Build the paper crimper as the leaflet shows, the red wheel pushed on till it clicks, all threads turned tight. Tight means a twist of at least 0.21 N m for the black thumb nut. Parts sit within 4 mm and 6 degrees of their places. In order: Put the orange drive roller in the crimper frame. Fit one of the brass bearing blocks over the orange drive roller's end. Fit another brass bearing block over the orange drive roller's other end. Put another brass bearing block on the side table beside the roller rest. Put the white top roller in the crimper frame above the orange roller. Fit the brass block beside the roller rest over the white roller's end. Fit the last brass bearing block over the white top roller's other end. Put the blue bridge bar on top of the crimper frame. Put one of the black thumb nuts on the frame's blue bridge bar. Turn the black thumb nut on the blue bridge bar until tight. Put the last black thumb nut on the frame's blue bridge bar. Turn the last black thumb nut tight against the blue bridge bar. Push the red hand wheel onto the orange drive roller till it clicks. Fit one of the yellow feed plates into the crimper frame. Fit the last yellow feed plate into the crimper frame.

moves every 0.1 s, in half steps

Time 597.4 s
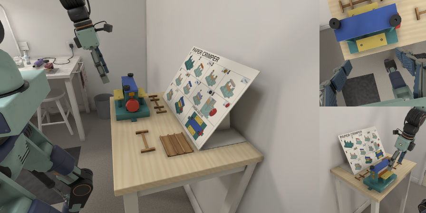C529 R445556416524597507528500404109e413420359

done
